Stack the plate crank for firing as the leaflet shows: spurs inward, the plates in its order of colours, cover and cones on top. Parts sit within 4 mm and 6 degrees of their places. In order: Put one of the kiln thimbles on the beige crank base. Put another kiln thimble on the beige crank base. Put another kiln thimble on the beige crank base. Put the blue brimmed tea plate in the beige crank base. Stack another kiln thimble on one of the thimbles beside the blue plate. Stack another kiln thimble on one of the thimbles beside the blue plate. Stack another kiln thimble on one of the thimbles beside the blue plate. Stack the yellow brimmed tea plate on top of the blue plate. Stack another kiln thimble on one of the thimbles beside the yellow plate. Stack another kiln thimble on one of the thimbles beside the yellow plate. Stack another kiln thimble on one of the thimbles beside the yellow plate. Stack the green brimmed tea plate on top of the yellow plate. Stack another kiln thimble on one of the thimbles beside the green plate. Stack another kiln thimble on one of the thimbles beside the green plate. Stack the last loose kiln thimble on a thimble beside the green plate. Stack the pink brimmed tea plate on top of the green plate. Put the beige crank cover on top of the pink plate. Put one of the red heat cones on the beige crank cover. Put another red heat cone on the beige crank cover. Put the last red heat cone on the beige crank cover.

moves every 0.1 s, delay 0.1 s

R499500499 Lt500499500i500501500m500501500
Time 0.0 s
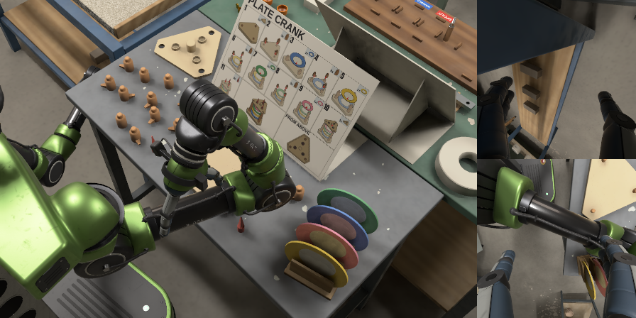C556 R472730378500600500561500579126t500425646i512574647m488574647e510754405 L376886558514588546443545432126t500575645i512426647m488426647e348835464

L495500499t500491500i500509500m500509500
L489502499500499500500t500488500i500512500m500512500
L476504498500497501500t500489500i500511500m500511500
L463506498500495501500t500489500i500511500m500511500
L451508497500496502500t500489500i500511500m500511500
L444508495500498504500t500489500i500511500m500511500
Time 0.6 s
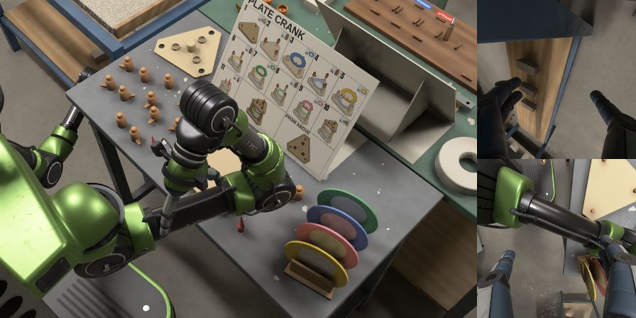C556 R472730378500600500561500579126t500425646i512574647m488574647e510754404 L370888558513588546444544430103t500561646i512440647m488440647e346836462

R499499500 L441509491500502505500t500489500i500511500m500511500
L440508489500506507500t500489500i500511500m500511500
L440508486500510508500t500489500i500511500m500511500
L442507484499513509500t500489500i500511500m500511500
L445505481497516510500t500497500i500503500m500503500
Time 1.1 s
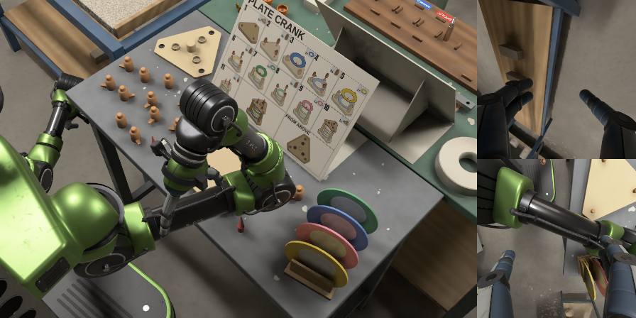C556 R472730378500600500561500579126t500425646i512574647m488574647e510754405 L347891554508589545438540432069t500543646i512458647m488458647e340839455

L450504479495518510500t500485497i500512498m500512498
L455503478494519511500t500497499i500502499m500502499
L459503478493519511500t500485497i500512498m500512498
L462502477492518511500t500503501i500499501m500499501
L466501478492518510500i500499501m500499501
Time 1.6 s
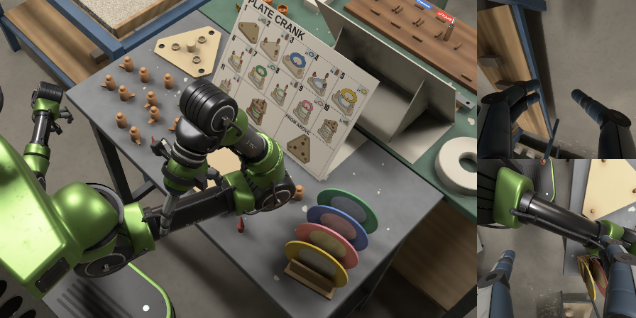C556 R472730378500600500561500579126t500425646i512574647m488574647e510754405 L327893545507592537419527448045t500531644i512468646m488468646e337840448

L472501481493515508500
L479501485494511506500
L486500490496507504500
L493500494498504503500
L497500497
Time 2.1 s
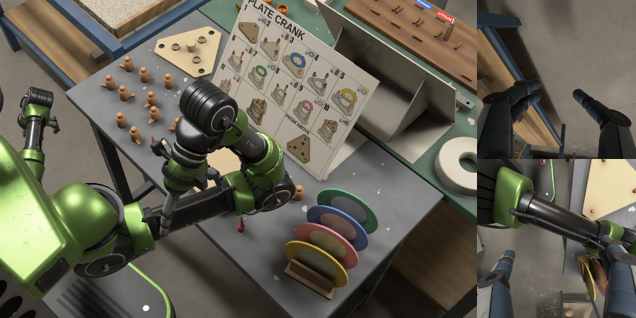C556 R472730378500600500561500579126t500425646i512574647m488574647e510754405 L317894538504596527408514463049t500534645i512468647m488468647e336841443

hold
hold
R499499499 L499499500
R499497499 L499497500
R499493499e500494500 L499492500e500493501
R499487499e500488500 L500487500e500487501
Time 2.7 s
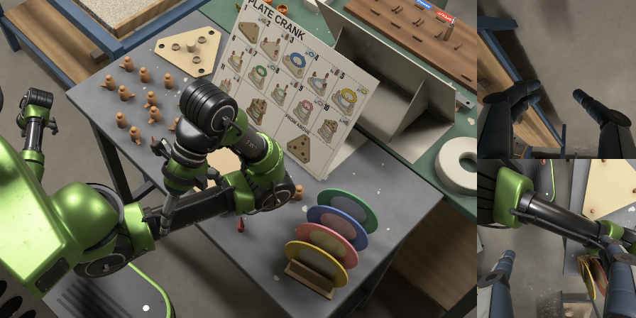C556 R472730378500600500561500579126t500425646i512574647m488574647e510754405 L316894537502596527407512465050t500534645i512468647m488468647e336841443

R499481499e500483500 L500481500e500480501
R499476499e500478501 L500477499e500476500
R499471499e500472501 L500471499e500473500
R499466499e500467501 L500466499e500472501
R499466499e500467501 L500466500e500472501
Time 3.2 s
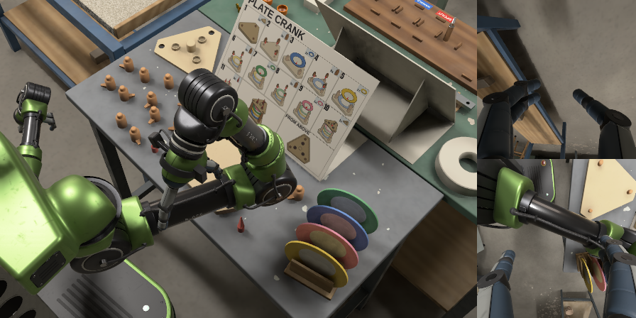C556 R472722378500600500561500579126t500425646i512574647m488574647e510746405 L316886537502596527407512465050t500534645i512468647m488468647e336833443

R499469499e500470501 L499469500e500472501
R499471499e500473501 L499471500e500472501
R499472499e500473501 L499471500e500472501
R499473499e499474501 L500472500e500472501
R499472499e500474501 L500472500e500472501
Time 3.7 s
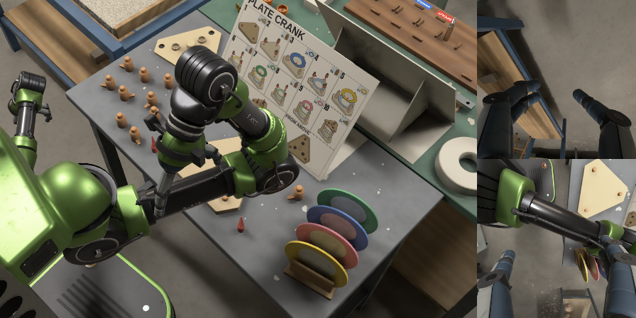C556 R472709378500600500561500579126t500425646i512574647m488574647e510734405 L316873537502596527407512465050t500534645i512468647m488468647e336822443

R499473499e499474501 L500473499e500472500
R500472499e500473501 L499472499e500472500
R500472499e499474501 L499472499e500472500
R499471499e500472501 L499471500e500472501
R499472499e499473501 L500472500e500472501
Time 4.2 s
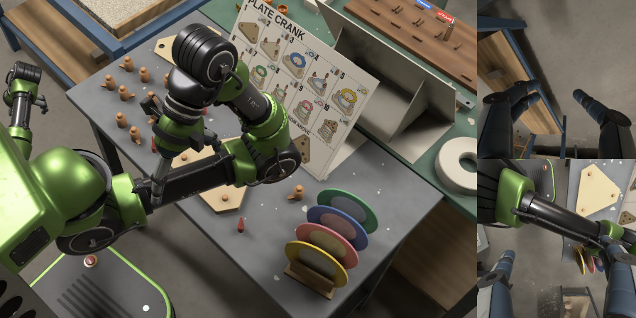C556 R472698378500600500561500579126t500425646i512574647m488574647e510723405 L316862537502596527407512465050t500534645i512468647m488468647e336811443

R499471500e499472501 L500471500e500472501
R499472500e499473501 L500472500e500472501
R499472499e499473501 L500472500e500472501
R499473499e499474501 L499473499e500472501
R499473499e500474501 L499473499e500472500
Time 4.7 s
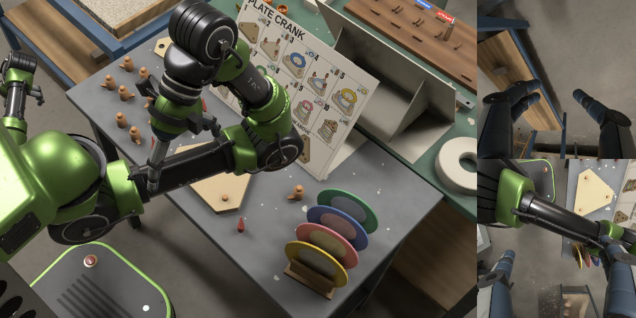C556 R472687378500600500561500579126t500425646i512574647m488574647e510711405 L316851537502596527407512464050t500534645i512468647m488468647e336800443

R499472499e500473501 L499472499e500472500
R499472499e500473501 L500472499e500472501
R499472499e500473501 L500472500e500472501
R499471499e500472501 L500471500e500472501
R499472499e500473501 L499471500e500472501
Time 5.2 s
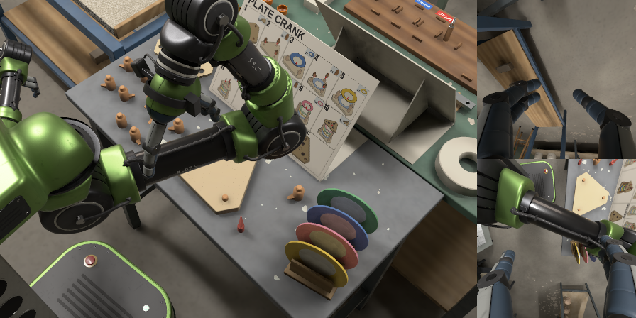C556 R472676378500600500561500579126t500425646i512574647m488574647e510700405 L316840537502596527407512464050t500534645i512468647m488468647e336788443

R499472499e499473501 L499472499e500472501
R499474499e499475501 L499474499e500472501
R499477499e499478501 L500477499e500472500
R499481499e499483501 L500482500e500476501
R499487499 L500487500e500483501
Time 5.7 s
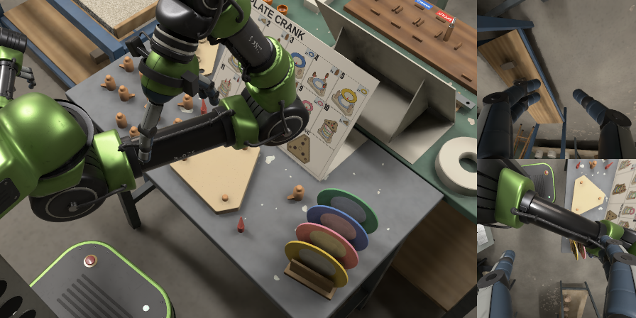C556 R472665378500600500561500579126t500425646i512574647m488574647e510689405 L316829537502596527407512464050t500534645i512468647m488468647e336777443

hold
hold
L499498499
hold
hold
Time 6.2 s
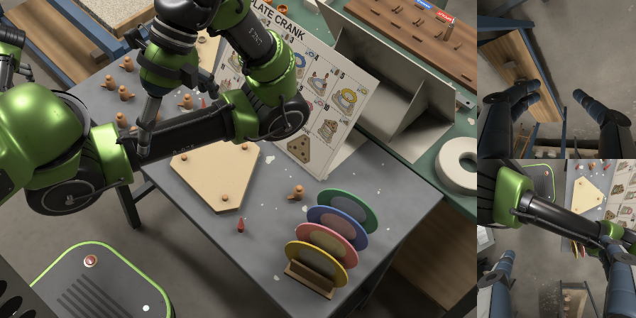C556 R472662378500600500561500579126t500425646i512574647m488574647e510687405 L316826537502596527407512465050t500534645i512468647m488468647e336773443

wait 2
R499498499 L500498500
R499494499e499496501 L500495500e500495501
R499489499e499491501 L500490500e500490501
R499484499e499485501 L499484499e500484501
R499479499e499480501 L499479499e500479501
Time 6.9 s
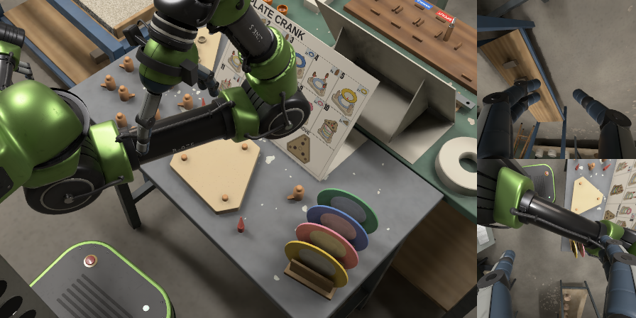C556 R472660378500600500561501579126t500425646i512574647m488574647e510685405 L316824537502596527407512465050t500534645i512468647m488468647e336772443

R499474499e500475501 L499473499e500475501
R499468499e500469501 L499468499e500473501
R499466499e500467501 L499466499e500472501
R499468499e500469501 L499468500e500472501
R499471499e499472501 L500471500e500472501
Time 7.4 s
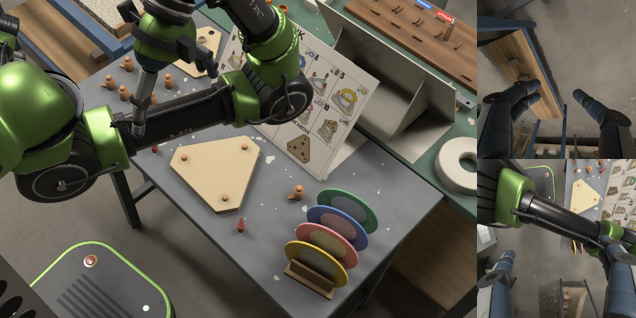C556 R472649378500600500561500579126t500425646i512574647m488574647e510674405 L316813537502596527407512465050t500534645i512468647m488468647e336762443

R499472499e499473501 L500472500e500472501
R499472499e499473501 L500472500e500472501
R499471499e499472501 L499471499e500472501
R499472499e499473501 L499471499e500472501
R498471499e499472501 L499471499e500472501
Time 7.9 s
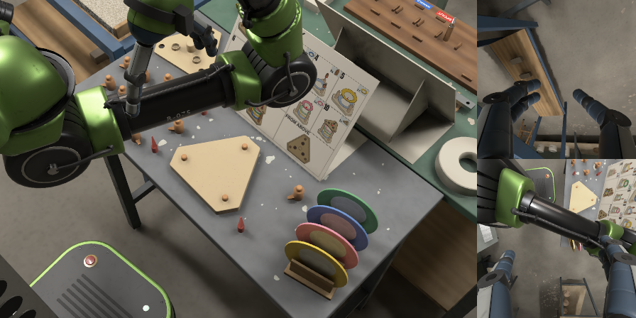C556 R472637378500600500561500579126t500425646i512574647m488574647e510663405 L316801537502596527407512465050t500534645i512468647m488468647e336751443

R498472499e499473501 L499472499e500472501
R499473499e499474501 L500473500e500472501
R499472499e499473501 L500472500e500472501
R499472499e500474501 L500472500e500472501
R499471499e500472501 L499471499e500472501
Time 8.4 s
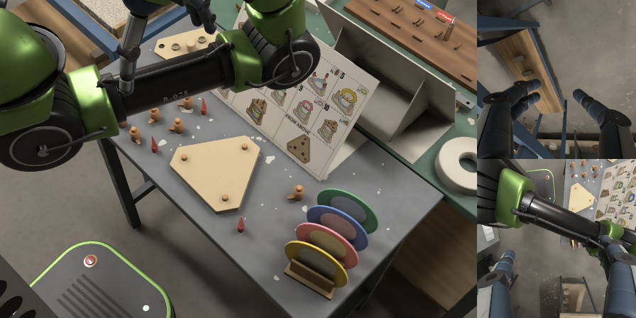C556 R472626378500600500561500579126t500425646i512574647m488574647e510651405 L316790537502596527407512465050t500534645i512468647m488468647e336740443

R499472499e499474501 L499472499e500472501
R499472499e500473501 L499472499e500472501
R499472499e500473501 L499472499e500472501
R499472499e500473501 L499472499e500472501
R499472499e499473501 L499472500e500472501
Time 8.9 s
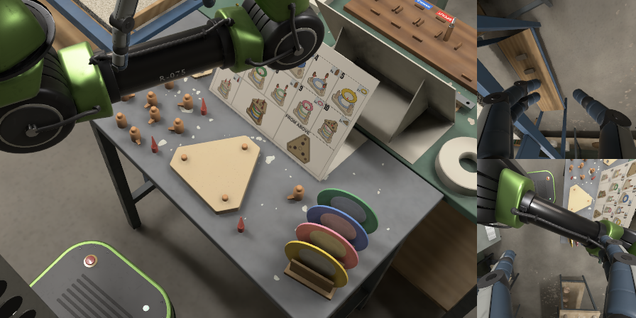C556 R472615379500600500561500579126t500425646i512574647m488574647e510640405 L316779537502596527407512465050t500534645i512468647m488468647e336729443

R499472499e499473501 L499472500e500472501
R498472499e499473501 L499472500e500472501
R498472499e500473501 L500471499e500472501
R498471499e500473501 L500471499e500472501
R499472498e500473501 L500472499e500472501
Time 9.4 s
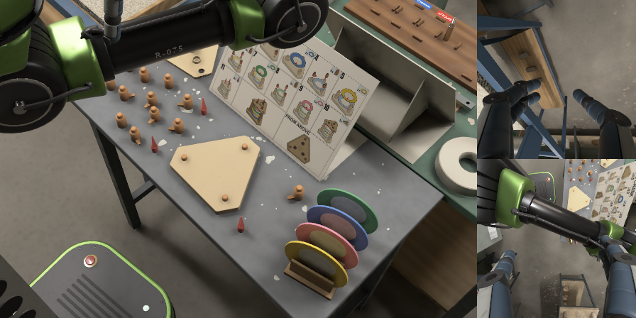C556 R472603379500600500561500579126t500425646i512574647m488574647e510629405 L316767537502596527407512464050t500534645i512468647m488468647e336717443

R499474498e499475501 L499474499e500472501
R499478499e499480501 L499478499e500472501
R499484499 L499484499e500478501
R499490499 L499490499e500486501
hold
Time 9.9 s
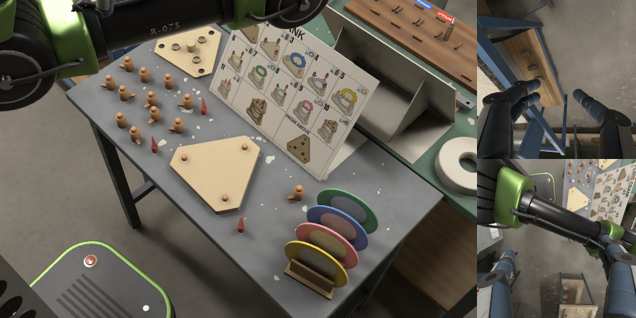C556 R472595378500600500561500579126t500425646i512574647m488574647e510619405 L316759537502596527407512464050t500534645i512468647m488468647e336706443

hold
hold
hold
B501499496
B502496486
B504492471
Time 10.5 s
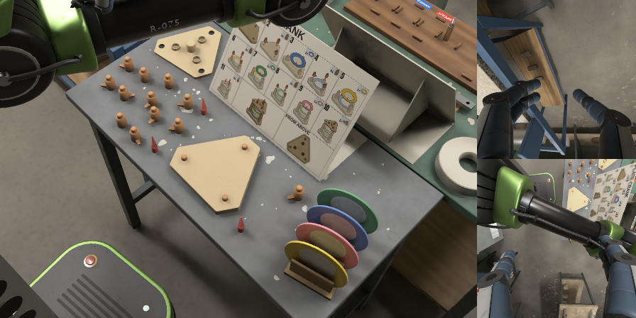C556 R472594378500600500561500579126t500425646i512574647m488574647e510618404 L317758538503596527407512465050t500534645i512468647m488468647e337705443

B506489458
B507485447
B508482438
B509481431
B509480427
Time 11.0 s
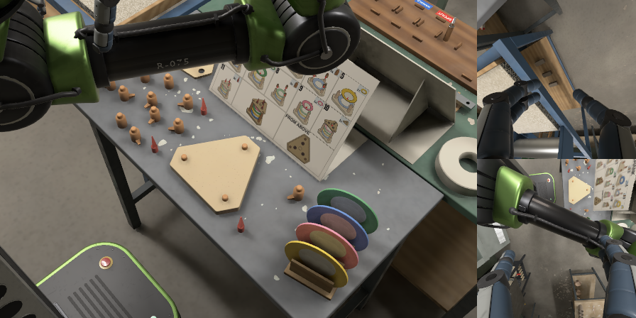C556 R477594359500600499574501567126t500425646i512574647m488574647e519619378 L351758543507596526403512481050t500534645i512468647m488468647e354705445

B509480427
B509481430
B508483436
B507485444
B506488455
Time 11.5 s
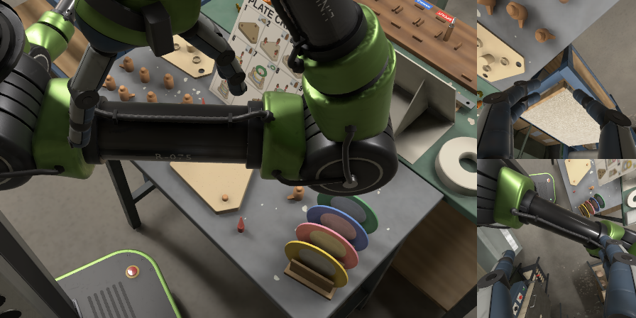C556 R478594327500600500589500546126t500425646i512574647m488574647e523618335 L405758538513596523401512507050t500534645i512468647m488468647e382705444

B504491468
B502495482
hold
hold
hold
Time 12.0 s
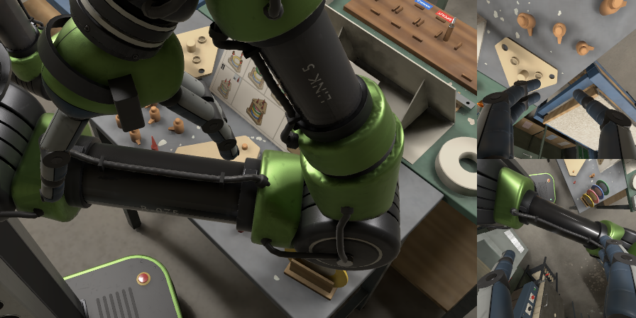C556 R476594315500600500593500536126t500425646i512574647m488574647e522618318 L425758532516596522402512518050t500534645i512468647m488468647e393705441

hold
hold
hold
hold
hold
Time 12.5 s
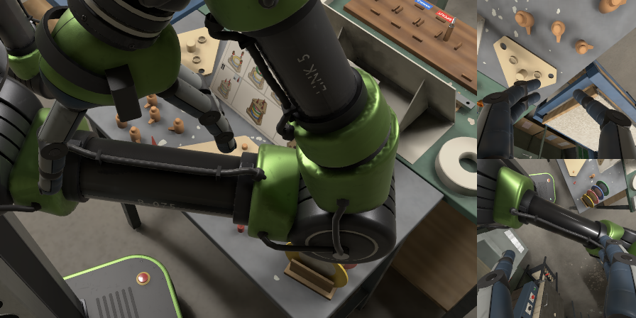C556 R475594316500600500593500536126t500425646i512574647m488574647e521618318 L425758533516596521402512518050t500534645i512468647m488468647e393705441

hold
hold
R499504499500501502500 L497503499499502501500
R500509495501502506500 L494507496498503502500
R502519491502505511500 L489513493495507505500
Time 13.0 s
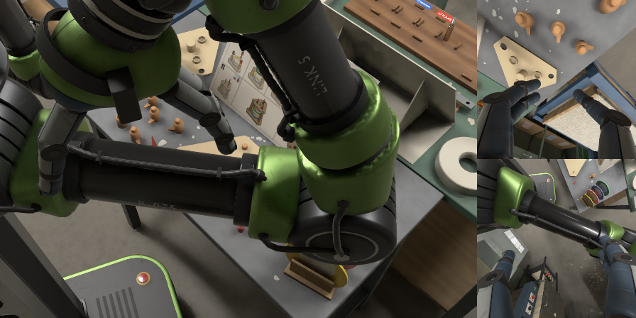C556 R475594316499600500593501536126t500425646i512574647m488574647e521619318 L424758532516596521402512518050t500534645i512468647m488468647e393705441

R503527486503507516500 L485518490493509507500
R502534484504508519500 L481523488492512508500
R500538483505509521500 L479526486491513509500
R496540483506509522500 L478526486491513509500
R493541484506509522500 L479525487492513509500
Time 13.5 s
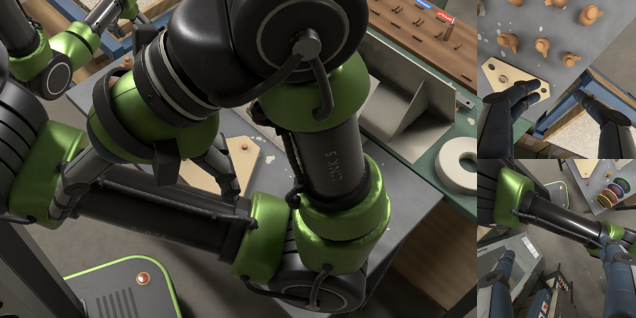C556 R476605311478597504594520528126t500425646i512574647m488574647e516639311 L419766528509599510405506530050t500534645i512468647m488468647e392705440

R490541485507509522500 L483520489493510507500
R488541486507509521500 L487515492495508506500
R485540487508510521500
R483540489509510521500 L496505498
R480539491509509521500
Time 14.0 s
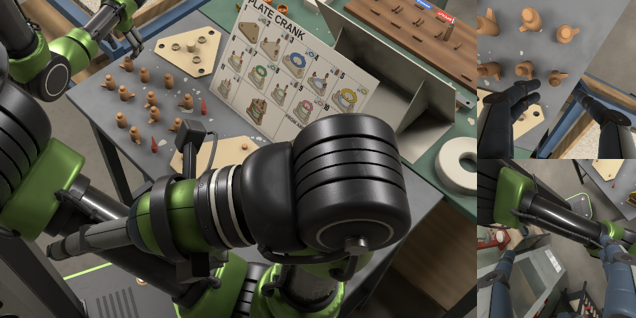C556 R473621305451585518587546519126t500425646i512574647m488574647e500666304 L412773524500600500409500542050t500534645i512468647m488468647e391705439

R477539493510509521500
R475538495510509520500
R473537497510509520500
R471535499511509520500 L499499500
R469534501512509520500
